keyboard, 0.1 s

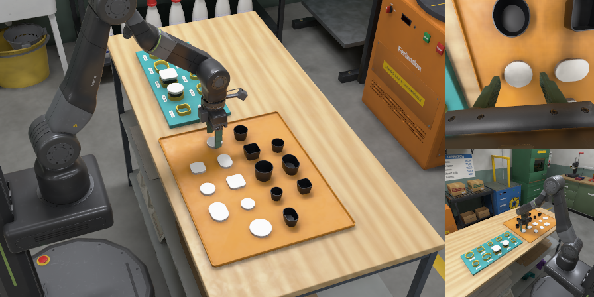R -18 1160 1343, 0 100 0, 35 0 -94, 63. Base. Camera 2015, 0 67 74, 100 -1 0

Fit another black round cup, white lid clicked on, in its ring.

-
